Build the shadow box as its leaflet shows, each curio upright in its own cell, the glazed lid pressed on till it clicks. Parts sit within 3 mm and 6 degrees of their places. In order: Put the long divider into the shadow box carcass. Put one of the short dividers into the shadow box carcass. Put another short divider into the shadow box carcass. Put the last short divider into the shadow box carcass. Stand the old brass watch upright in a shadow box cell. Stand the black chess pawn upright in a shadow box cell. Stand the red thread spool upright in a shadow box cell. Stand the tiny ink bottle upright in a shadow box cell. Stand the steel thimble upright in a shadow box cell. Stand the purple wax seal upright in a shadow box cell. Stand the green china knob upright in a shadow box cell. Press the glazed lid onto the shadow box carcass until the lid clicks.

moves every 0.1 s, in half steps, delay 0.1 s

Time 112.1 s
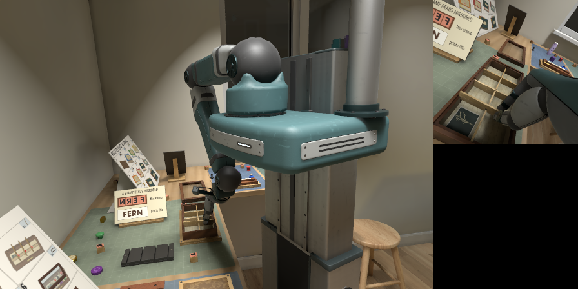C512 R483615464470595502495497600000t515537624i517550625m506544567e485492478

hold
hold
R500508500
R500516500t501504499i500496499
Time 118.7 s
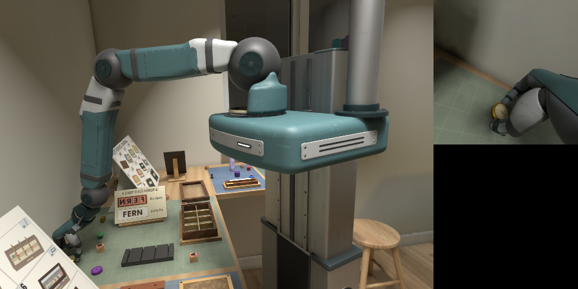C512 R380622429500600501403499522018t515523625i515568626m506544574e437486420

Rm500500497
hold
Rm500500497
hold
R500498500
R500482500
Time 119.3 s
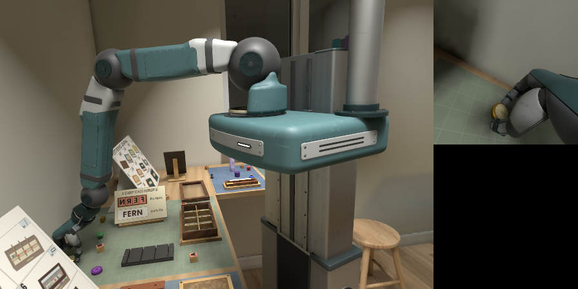C512 R380622429500600501403499522018t515523625i515568626m507544570e437486420

R504462501
R516448513500502500500
R535448527500506500500
R558456544500512500500
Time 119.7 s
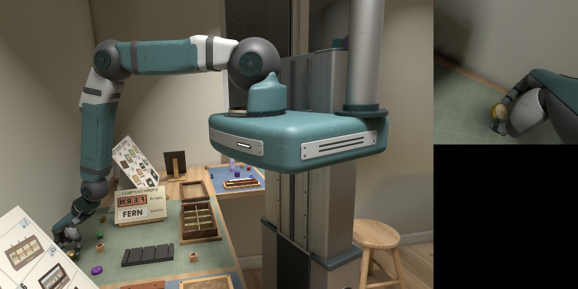C512 R382614431499600501403499523018t515523624i515568626m507544570e438477421

R579464557500516500500
R589472563500518500500
R593478563500520500500
R597484560500520500500
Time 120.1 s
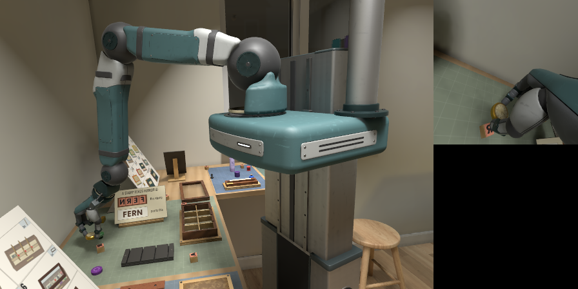C512 R398607442499600501406498534018t515523624i515568626m507544570e444468430

R599486559501522498500
R603488556501522498500
R604490552501524498500
R606492548500524500500
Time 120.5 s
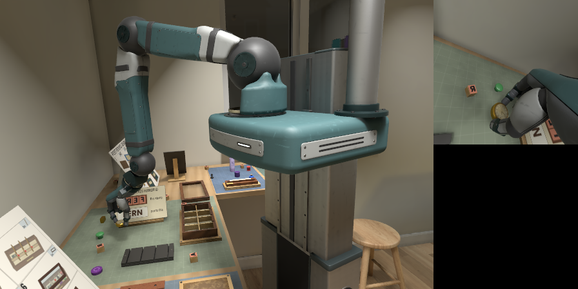C512 R418604453499600501413499549018t515523624i515568626m507544570e450463441

R607494545500524500500
R610496542501526498500
R613500536501526498500
R612502531500528500500
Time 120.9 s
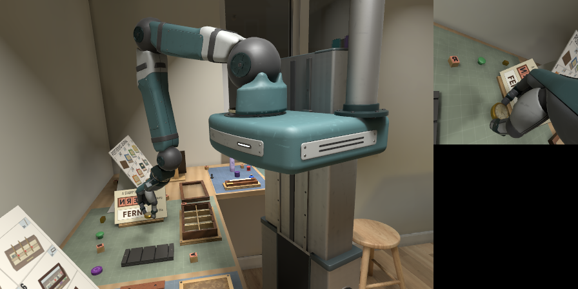C512 R440603461499600501423499564018t515523624i515568626m507544570e459463453

R611506529500530500500
R606512527501528498500
R594520522501526498500
R569528516501520498500
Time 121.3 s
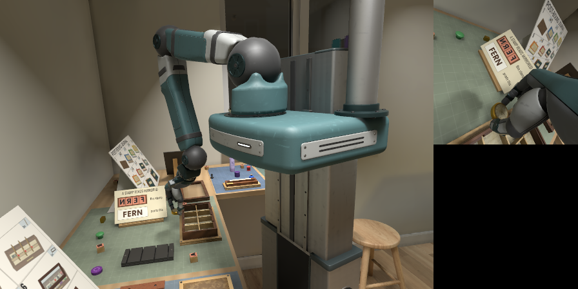C512 R462605466500600501437499578018t515523624i515568626m507544570e470468465

R539528511500512500500
R517518507
hold
hold
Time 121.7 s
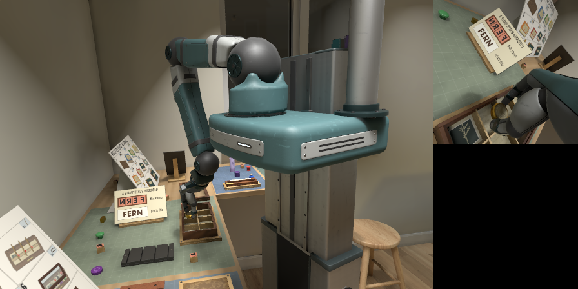C512 R469609468500600502443499582018t515523624i515568626m507544570e473473469

R502500501
hold
R500500500500500500500
R500504500
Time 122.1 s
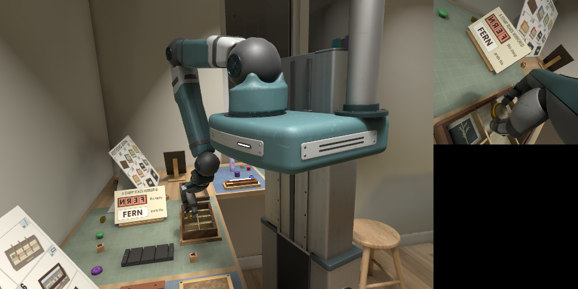C512 R470609468500600502443499582018t515523624i515568626m507544570e473473469

R501514498498500499500
R501520498
R500522500
R500516500
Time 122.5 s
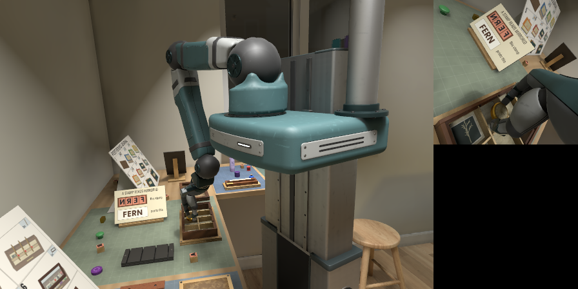C512 R470613468500600501443499582018t515523624i515568626m507544570e473477470

hold
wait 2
Rt500502500i500498500
Rt500501500i500499500
Rt500498500i500502500
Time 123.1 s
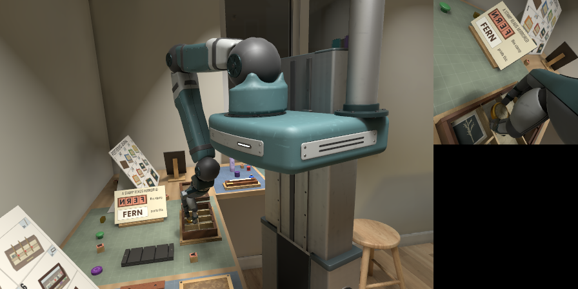C512 R470614468500600501443500582019t515523625i515569626m507544570e473478470

Rt500497500i500502500
Rt500498500
Rt500500499i500502500m500500501
Rt500501500m500500502
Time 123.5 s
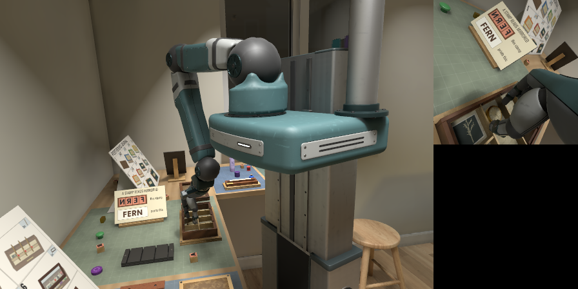C512 R470614468500600501443500582021t515521624i515572626m507544571e473478470

hold
Rm500500502
Rm500500502
Rm500500502
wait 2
R500480500
R499462502t500505500i500495500
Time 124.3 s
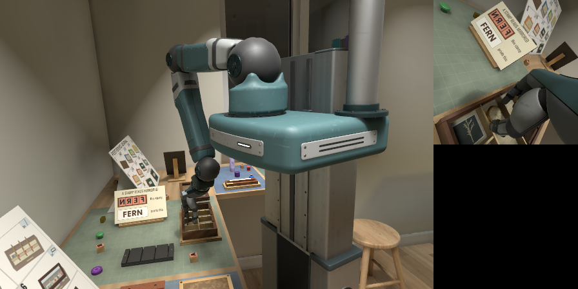C512 R470612468500600501443499582021t515521625i515572626m507543574e473476470

R500458500i501495499m500500499
R500466500i500496500m500500501
R500480500t500504499i500495499m499500500
R500492500t500501500i499500500m500500501
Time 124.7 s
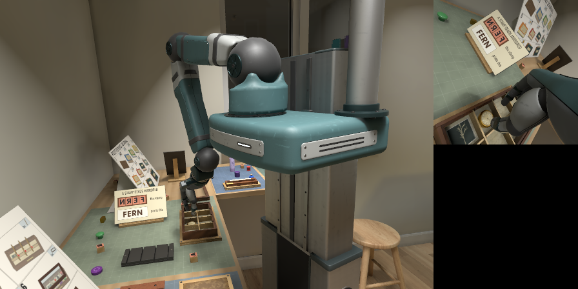C512 R470605468500600501443499582014t515526624i515567625m506543574e474469468

hold
Rt500499500i500501500
hold
B495500495
B485500486
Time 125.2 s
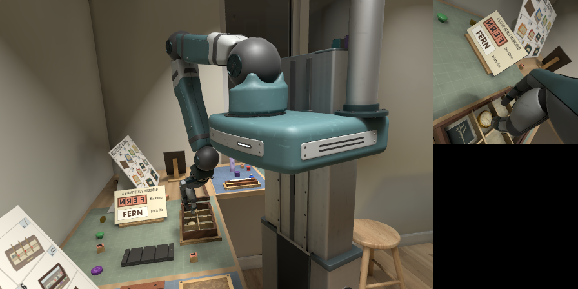C512 R470605468501600501444500583013t515527624i515567625m507543574e475468469

B473501476
B463501467
R504500501 B454501460
B446502452
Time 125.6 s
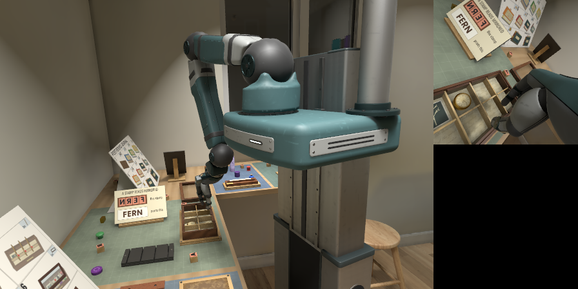C512 R489605479501600501451500587014t515527624i515567625m507543574e494469479

B439503444
R504498501 B434504439
B431504438
B430504437
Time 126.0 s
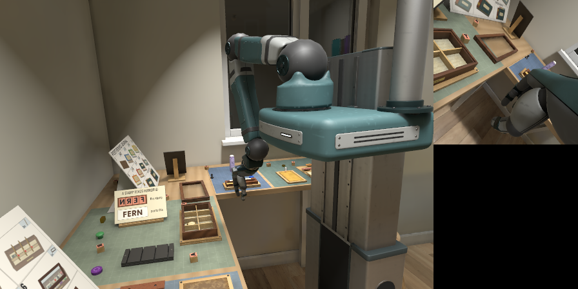C512 R528605496501600501467500595014t515527624i515567625m507543574e532468495

R498500499500500500500 B430504437
R500500500 B432504438
B436504441
B442503447
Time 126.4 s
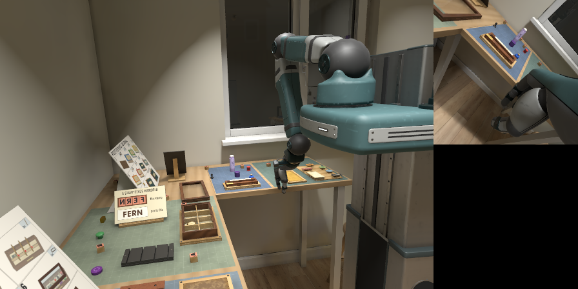C512 R571605506501600500485500599014t515527624i515567625m507543574e574468504

B449502455
R496500499 B457502462
B467501469
B478501480
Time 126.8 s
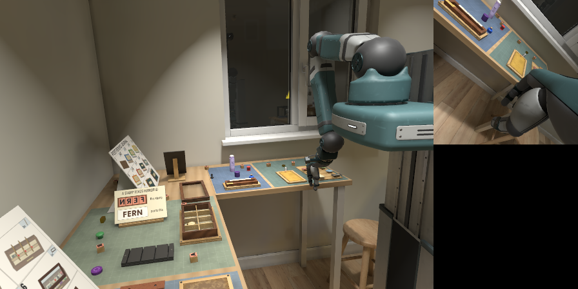C512 R599605508501600500497500600014t515527624i515567625m507543574e602468506

B489501491
R496500499 B499500493
B505500486
B509500473
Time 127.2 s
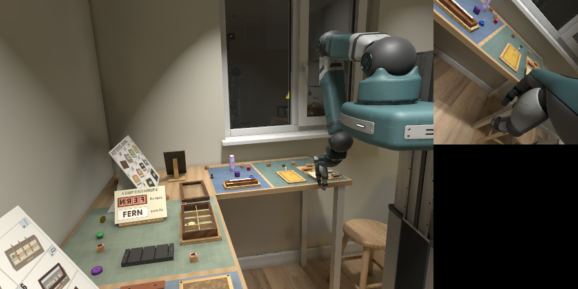C512 R603605508501600500499500600014t515527624i515567625m507543574e606468506

B513500460
R502500501 B517500450
B520499440
B522499432
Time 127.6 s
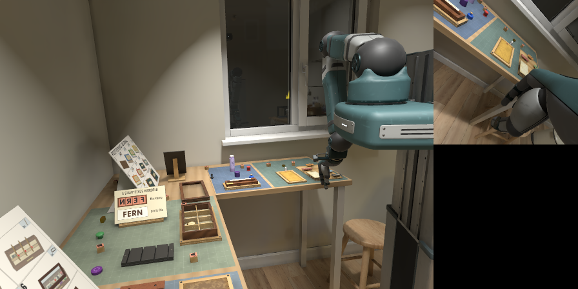C512 R608605511501600500512500599014t515527624i515567625m507543574e611468508

R502500501 B525499425
B527498420
B529498415
B529498413
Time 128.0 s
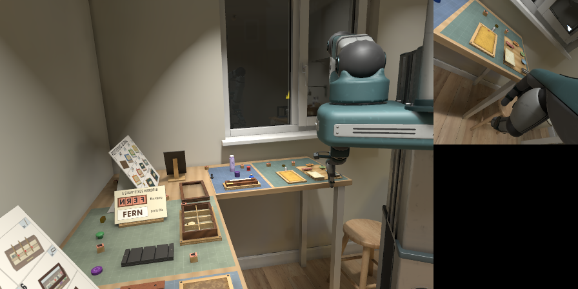C512 R617605514501600500533500594014t515527624i515567625m507543574e620468511

B529498414
B528498415
B527498419
B525498425
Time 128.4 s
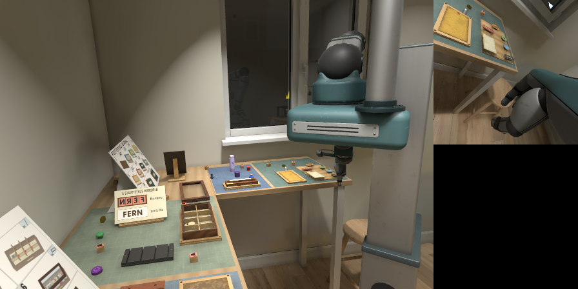C512 R627605515501600500554500584014t515527624i515567625m507543574e629468511

B523498432
B520498442
B517499452
R500500500 B513499465
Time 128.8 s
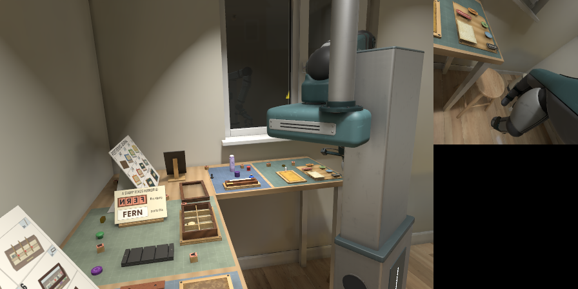C512 R635605515501600500568500574014t515527624i515567625m507543574e636468510

B508499477
B504499488
R498500499
hold
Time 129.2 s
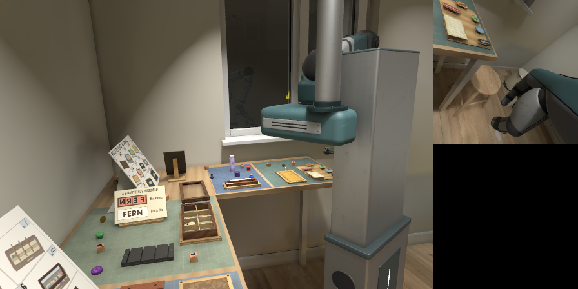C512 R637605514501600500571500570014t515527624i515567625m507543574e638468510

hold
hold
hold
R491500518500494500500 B500500500
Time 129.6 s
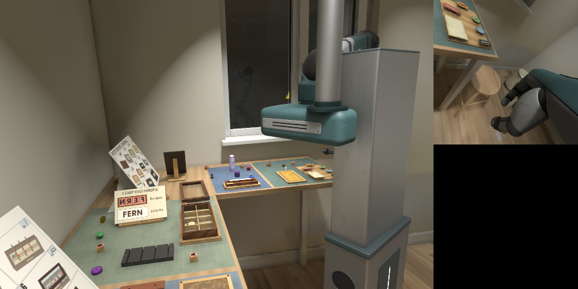C512 R637605514501600500571500571014t515527624i515567625m507543574e638469510

R478498539502488501500
R456496558501480503500
R436492565501476503500
R423488571503472503500
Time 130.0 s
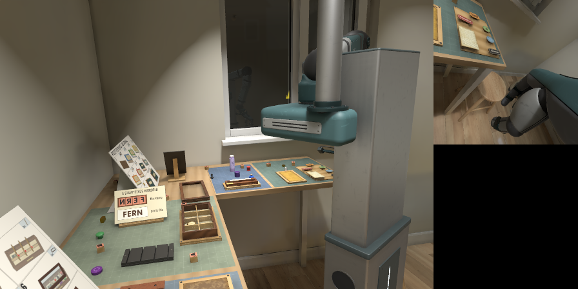C512 R629605525500600500561500579014t515527624i515567625m507543574e629467518

R418486571503472503500
R417484573503472503500
R419484575503474503500
R418484577503474503500
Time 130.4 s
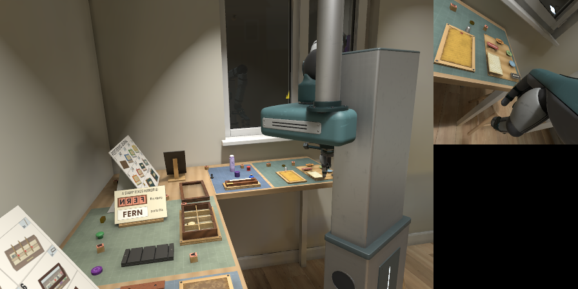C512 R613601539497600502545499590014t515527624i515567625m507543574e612463526

R416486576500474504500
R417486575500476504500
R416488572501478503500
R414488569503478503500
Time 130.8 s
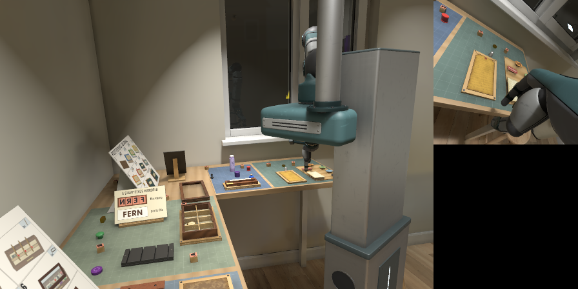C512 R597599555495600502528500596014t515527624i515567625m507543574e596458530

R413490569501480503500
R410492565500480504500
R408492565501480503500
R407494560501480503500
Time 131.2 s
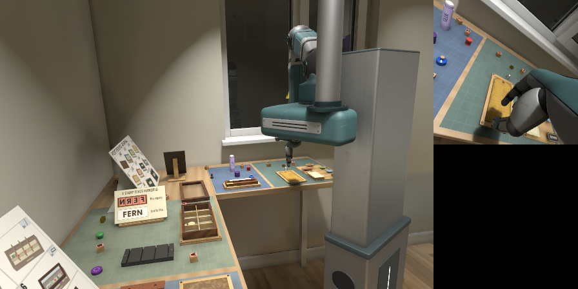C512 R579597569493600501514500599014t515527624i515567625m507543574e582457531

R404494557501482503500
R401496554500482504500
R402496552501484503500
R401498549501484503500
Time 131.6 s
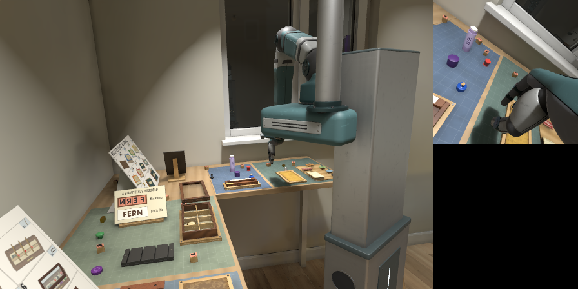C512 R559596580491600500501500600014t515527624i515567625m507543574e570458531

R399500544501484503500
R396502541499484502500
R397504539499484502500
R395504536501486503500
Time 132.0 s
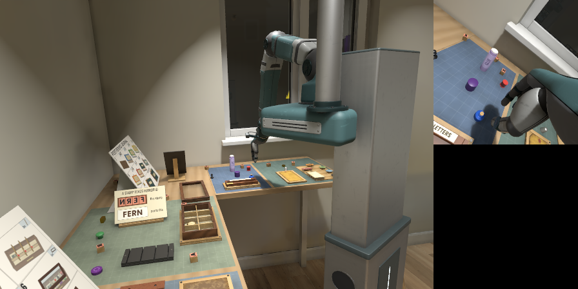C512 R539597589490599499489500599014t515527624i515567625m507543574e559463531

R394506533501486503500
R394508529499486502500
R393510526499486502500
R394512523501486503500
